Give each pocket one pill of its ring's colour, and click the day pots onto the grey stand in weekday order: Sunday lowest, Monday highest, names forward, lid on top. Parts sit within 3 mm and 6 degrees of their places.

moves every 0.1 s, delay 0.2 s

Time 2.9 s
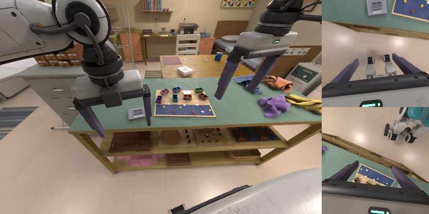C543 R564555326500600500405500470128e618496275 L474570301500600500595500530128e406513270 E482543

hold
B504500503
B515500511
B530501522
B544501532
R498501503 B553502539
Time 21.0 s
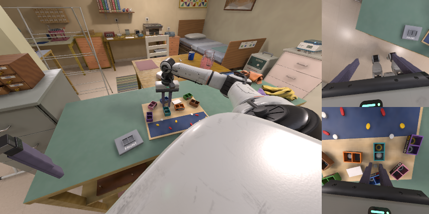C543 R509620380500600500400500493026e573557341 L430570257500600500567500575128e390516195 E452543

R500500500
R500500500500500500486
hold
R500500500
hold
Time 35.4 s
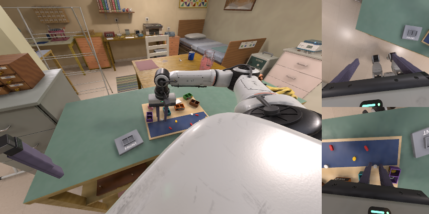C543 R502621351500600500400500492028e576549341 L430570257500600500567500575128e390516195 E452543

R500500500500500500484
hold
hold
hold
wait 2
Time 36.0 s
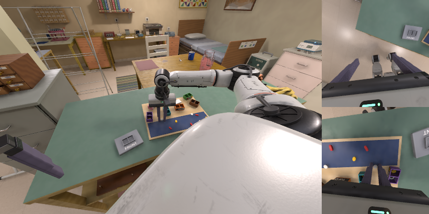C543 R502621351500600500400500492014e576549341 L430570257500600500567500575128e390516195 E452543

R499497500500501500500
R497491501500502500497
R491483503500504500500
R483476506500508500500
R477477509500511500500
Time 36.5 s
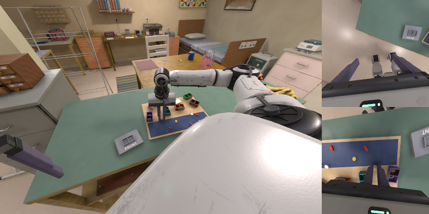C543 R502620352500600500400500493014e576549342 L430570257500600500567500575128e390516195 E452543

R474487510500513500500
R474498510500513500500
R476504509500512500500
R481506507501509500500
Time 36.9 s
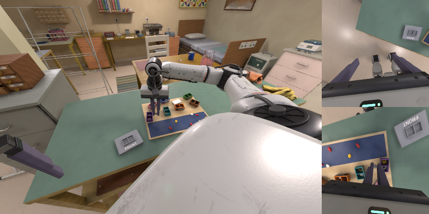C543 R492610355500600500400500509014e566551345 L430570257500600500567500575128e390516195 E452543

R489507504501506500500
R495505502
R498502501500501501500
hold
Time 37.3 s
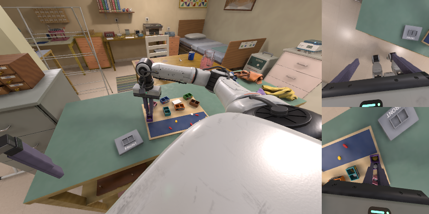C543 R484613358501600500403501523014e558554346 L430570257500600500567500575128e390516195 E452543

hold
hold
R501500500500500500512
hold
hold
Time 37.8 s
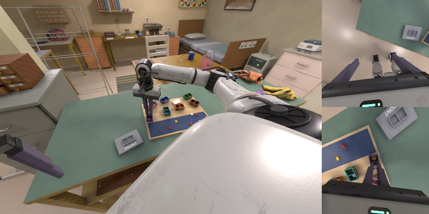C543 R484613358500600500403500524014e557554346 L430570257500600500567500575128e390516195 E452543

hold
hold
hold
R501498498500501500505
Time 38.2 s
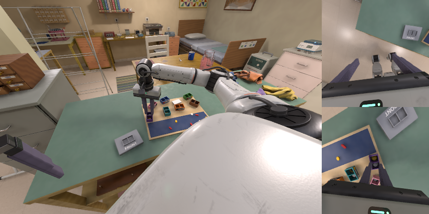C543 R484613358500600500403500524026e558554346 L430570257500600500567500575128e390516195 E452543

R505495496500503500500
R514494490500508500500
R527496481500515500500
R536498474500520500500
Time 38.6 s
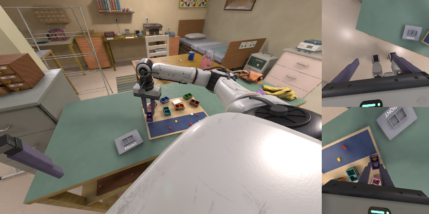C543 R485612357500600500404500526031e559554346 L430570257500600500567500575128e390516195 E452543

R542500470500524500500
R543500470499525500500
R540500471499523500500
R531500477499518500500
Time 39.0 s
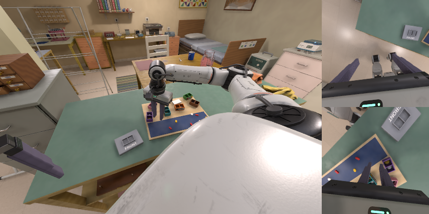C543 R499611347500600501415499553031e574549342 L430570257500600500567500575128e390516195 E452543

R518500487499511499500
R508500494499505499500
hold
R501500500
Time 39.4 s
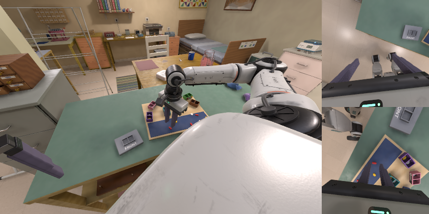C543 R513611337500600501432499574031e588541336 L430570257500600500567500575128e390516195 E452543

hold
hold
R500507500
R500513500
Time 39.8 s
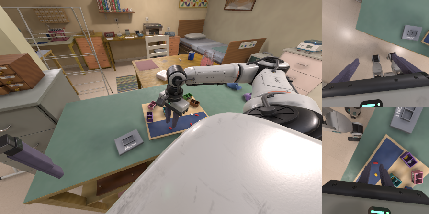C543 R514611337500600500433500574031e589541335 L430570257500600500567500575128e390516195 E452543

R500517500
R500519501
R500515500
R500509500500500500486
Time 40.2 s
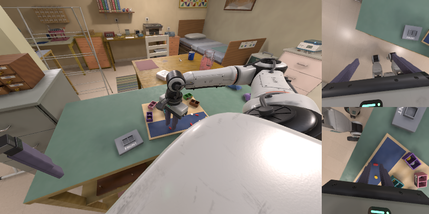C543 R514617337500600500433500574031e588542336 L430570257500600500567500575128e390516195 E452543

R500504500
hold
R500500500
R500499501
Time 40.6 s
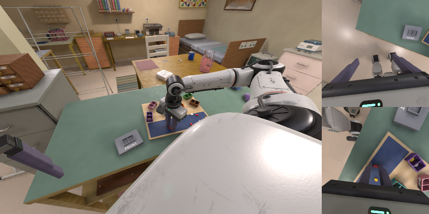C543 R514621337500600500433500574019e588543336 L430570257500600500567500575128e390516195 E452543

R499494505
R498487512500501500500
R495480528500502500500
R492477543500504500500
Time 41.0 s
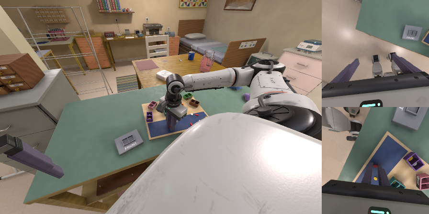C543 R513619339500600500433500574019e588542336 L430570257500600500567500575128e390516195 E452543

R490484553500505500500
R490493559500504500500e480508511
R490499561501504500500
R490500561501505500500
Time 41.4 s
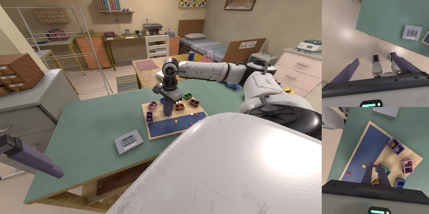C543 R510611358500600499438501578019e584544338 L430570257500600500567500575128e390516195 E452543

R490502557501505500500
R491503550501504500500
R495506534
R497507519502501500500
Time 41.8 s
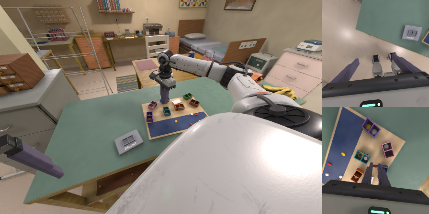C543 R506611381500600498443501582019e571549344 L430570257500600500567500575128e390516195 E452543

R499505508
hold
hold
hold
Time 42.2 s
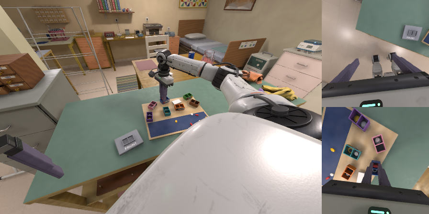C543 R504613391500600499445500583019e564551346 L430570257500600500567500575128e390516195 E452543

R500500500500500500512
hold
hold
hold
hold
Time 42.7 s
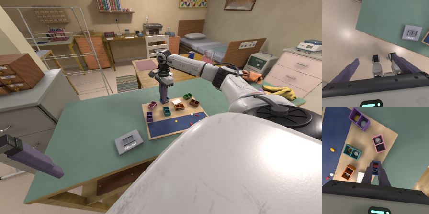C543 R505613391500600500445500583019e564551346 L430570257500600500567500575128e390516195 E452543

hold
R501499499
R504496495500501500500
R512494486500503500500
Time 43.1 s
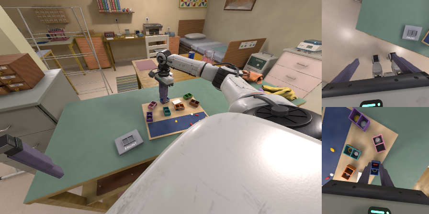C543 R504613391500600500445500583031e564551346 L430570257500600500567500575128e390516195 E452543

R522495475500504500500
R529498465500505500500
R533500460500505500500
R535500457499506500500
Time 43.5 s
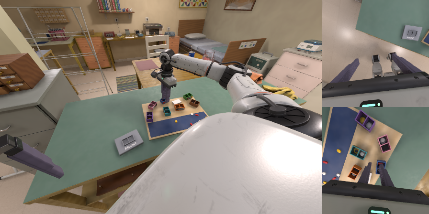C543 R510611385500600500448500585031e573548343 L430570257500600500567500575128e390516195 E452543

R535500457499506500500
R535500457499506500500
R536500456499506500500
R535500458499506500500e529467465
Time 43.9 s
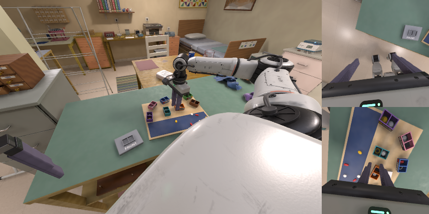C543 R523611369500600501454499589031e592537333 L430570257500600500567500575128e390516195 E452543

R532500462499506500500e523474466
R524500471499504500500e515479473
R514500482499502500500e507487484
R507501491
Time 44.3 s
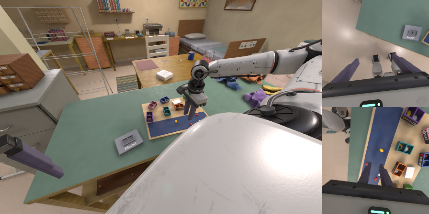C543 R539611348500600501464499593031e605523318 L430570257500600500567500575128e390516195 E452543

hold
hold
hold
R500506500
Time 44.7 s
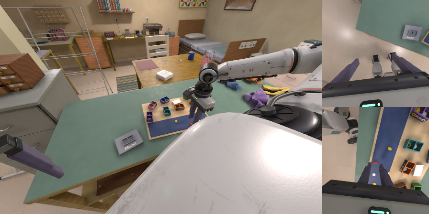C543 R543611343500600501465499594031e608519313 L430570257500600500567500575128e390516195 E452543

R500512500
R500517500
R500518501500501500500
R500515501
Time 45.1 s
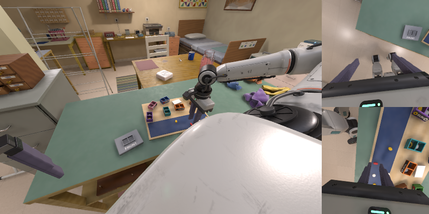C543 R543614343500600500465500594031e607519314 L430570257500600500567500575128e390516195 E452543

R500510500500500500486
hold
R500501500
hold
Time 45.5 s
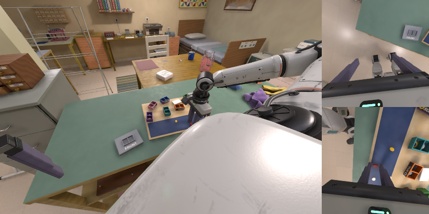C543 R543620343500600500466500594031e606521316 L430570257500600500567500575128e390516195 E452543

hold
hold
R500499500
R502497504500503500500
R505494512500509500500
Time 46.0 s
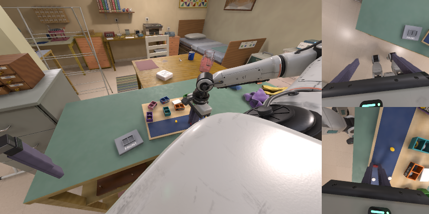C543 R543621343500600500466500594019e606521316 L430570257500600500567500575128e390516195 E452543

R511487528500520500500
R517480543500531500500
R521480553500538500500
R522485557500541500500
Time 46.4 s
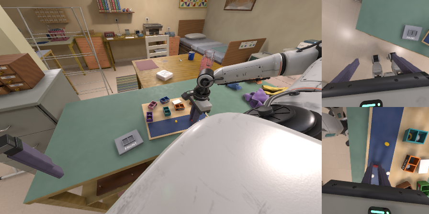C543 R546617350500600500481500598019e606520316 L430570257500600500567500575128e390516195 E452543

R522493555500539499500
R519500548501534499500
R513506533501524499500
R507508517501513499500
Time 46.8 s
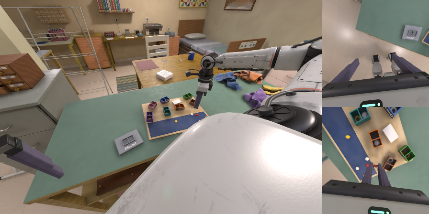C543 R555611373500600499539501592019e604524320 L430570257500600500567500575128e390516195 E452543

R503506507
R501502502501501500500
hold
hold
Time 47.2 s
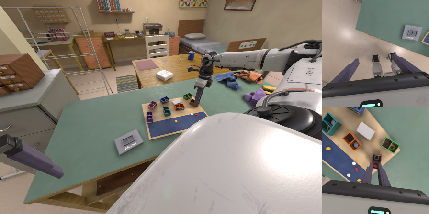C543 R559613383500600499560500580019e601527324 L430570257500600500567500575128e390516195 E452543

R500500500500499500512
hold
hold
hold
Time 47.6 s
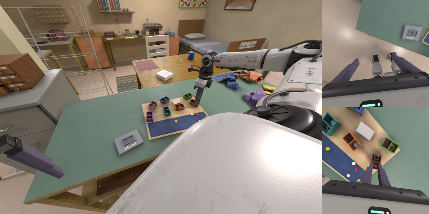C543 R559613383500600500560500580019e601527324 L430570257500600500567500575128e390516195 E452543

R500499499500500500497
R501497497500499500500
R503494492500497500500e506498493
R506494481500493500500
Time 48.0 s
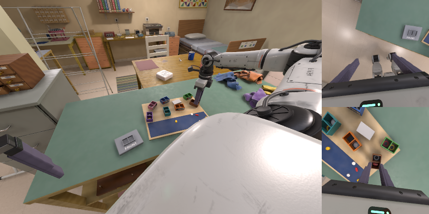C543 R559613383500600500560500580031e601527324 L430570257500600500567500575128e390516195 E452543

R509497470500489500500
R512499463500487500500
R513499460500485500500
R512500462500486500500
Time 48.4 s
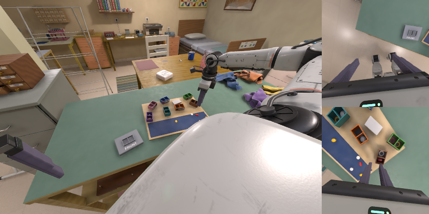C543 R562611375500600500552500586028e605523317 L430570257500600500567500575128e390516195 E452543

R510500467499488500500
R507500477499491500500
R504500488499495500500
R501500496
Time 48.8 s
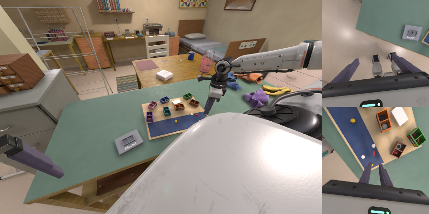C543 R567611359500600501533499595028e611514305 L430570257500600500567500575128e390516195 E452543

hold
hold
R501500500500495500500
R501500500500489500500
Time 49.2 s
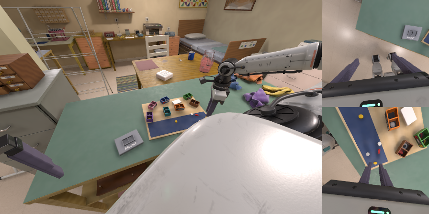C543 R568611355500600500528500596028e611513302 L430570257500600500567500575128e390516195 E452543

R500500500500487500500
R500500500500488500500
R500501500500493500500
hold
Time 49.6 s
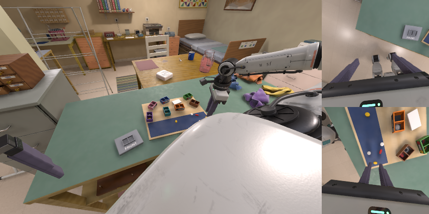C543 R568611355500600500513500599028e611513302 L430570257500600500567500575128e390516195 E452543

R500500500
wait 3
R500506500500501500500e501505501
R500513500
R500517500500501500500
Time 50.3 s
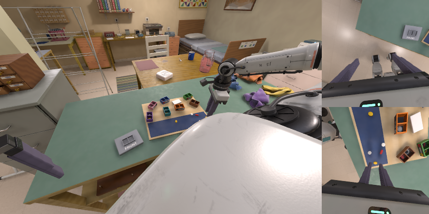C543 R568611355500600500509500600028e611513302 L430570257500600500567500575128e390516195 E452543

R500518500500501500500
R500515500
R500510500500500500486
hold
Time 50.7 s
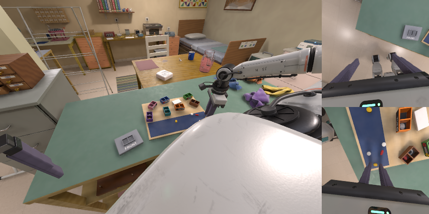C543 R568618355500600500511500599028e611515305 L430570257500600500567500575128e390516195 E452543

R500501500
hold
R500499500
R498494504500499500497
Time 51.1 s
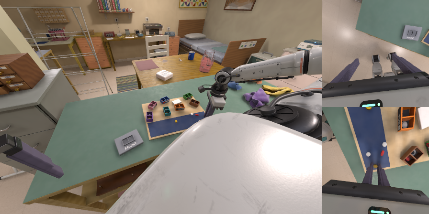C543 R568620355500600500511500599016e610515306 L430570257500600500567500575128e390516195 E452543

R496487511500496500500
R492480526500490500500
R487477540500485500500
R484484549500481500500
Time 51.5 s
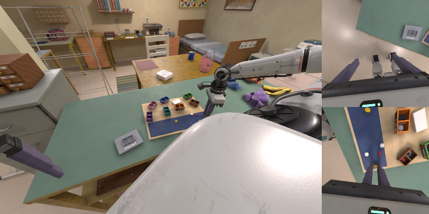C543 R567617358500600500508500600016e610516307 L430570257500600500567500575128e390516195 E452543

R482494554500479500500
R482499556500478500500
R482500556501479500500
R483501553501480499500
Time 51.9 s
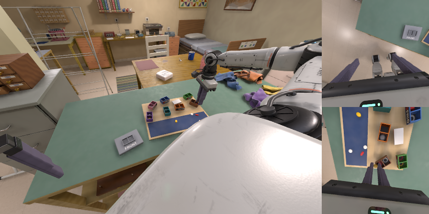C543 R560610381500600499477501597016e604525320 L430570257500600500567500575128e390516195 E452543

R485503546501482499500
R490506531501488499500
R495507517502494499500
R499505508
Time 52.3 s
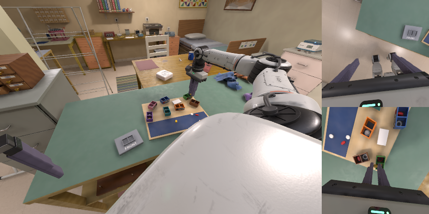C543 R553611402499600498451501587016e589540335 L430570257500600500567500575128e390516195 E452543

hold
hold
hold
hold
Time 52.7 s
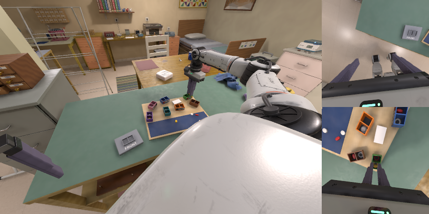C543 R552613405500600500448500585016e585543338 L430570257500600500567500575128e390516195 E452543

hold
hold
hold
hold
R501500500500500500512
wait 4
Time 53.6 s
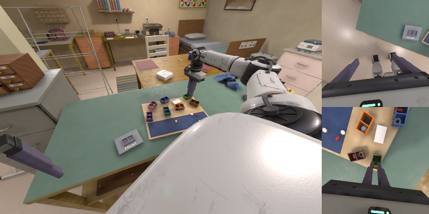C543 R552613405500600500448500585020e585543337 L430570257500600500567500575128e390516195 E452543

hold
R499498498
R499495494
R499493485500502500500
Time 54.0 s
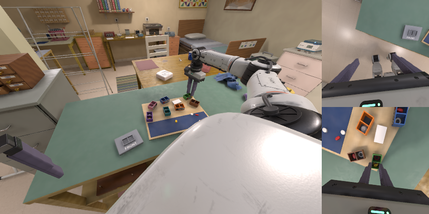C543 R552613405500600500448500585028e585543337 L430570257500600500567500575128e390516195 E452543

R498495472500504501500
R497498461500506501500
R496499454499507500500
R495500451499507500500
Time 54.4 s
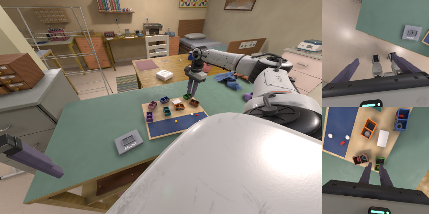C543 R552611398500600501451500587028e591538334 L430570257500600500567500575128e390516195 E452543

R495501451499507500500e520480478
R495500453499506501500e517484479
R495500457499506501500e514485481
R497500467499505500500e510490486
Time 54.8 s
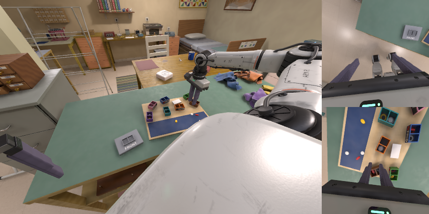C543 R550611377501600501460500592028e601528324 L430570257500600500567500575128e390516195 E452543

R498500480499503500500
R499500491
hold
hold
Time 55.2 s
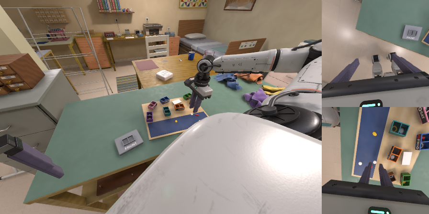C543 R548611363500600500467500594028e605524318 L430570257500600500567500575128e390516195 E452543

hold
hold
R500506500
R500513501
R500518501
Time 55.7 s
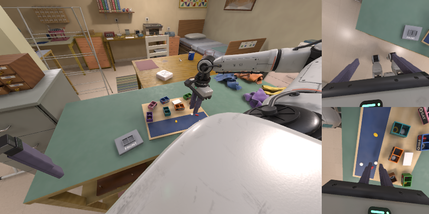C543 R548611362500600500467500594028e605524318 L430570257500600500567500575128e390516195 E452543

R499519500
R500514499
R500509500
R500505500
